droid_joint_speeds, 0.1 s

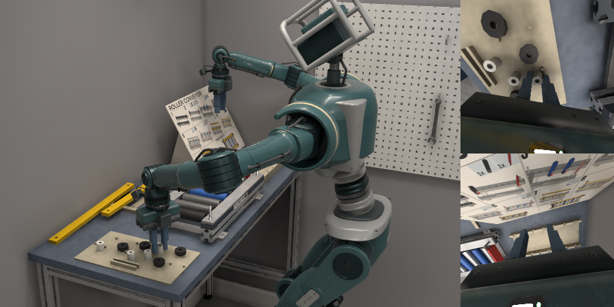R joints 91 48 -74 75 -95 106 27, 540 -342 1020, 0 -1 -100, -2 -100 1, 38. L joints 95 76 -116 108 -95 70 3, 389 386 825, -1 0 -100, -51 -86 1, 19. Torso joints 364. Base. Camera -318 1537 1586, 37 -86 -34, -92 -40 1

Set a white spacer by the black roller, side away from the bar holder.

[0.00, 0.01, 0.00, 0.01, 0.00, 0.00, 0.00, 0.66, 0.11, 0.05, 0.08, 0.09, 0.05, 0.18, 0.02, 1.00, 0.000, 0.000, 0.000, 0.00]
